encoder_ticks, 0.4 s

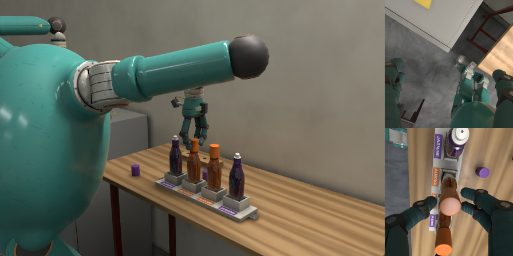R joints 103 89 -77 138 97 -78 62, 353 -229 170, 3 4 -100, 98 19 3, 34, tips 0 -26 145, 12 25 147, -12 25 146. L joints 94 137 -61 131 -59 91 -39, 258 429 296, -1 0 -100, 49 -87 0, 126, tips 0 75 145, 12 -74 147, -12 -74 147. Torso joints 425. Base. Camera -402 -961 501, 69 67 -26, 70 -72 0
3219,3059,1168,3622,3151,1163,2752,34,0,-26,145,12,25,147,-12,25,146,3121,3604,1356,3542,1380,3083,1607,126,0,75,145,12,-74,147,-12,-74,147,425,0,0,2048

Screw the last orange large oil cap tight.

3231,3065,1159,3609,3173,1165,2376,23,0,-21,145,12,18,147,-12,18,146,3124,3606,1360,3541,1383,3087,1606,126,0,75,145,12,-74,147,-12,-74,147,424,0,0,2048
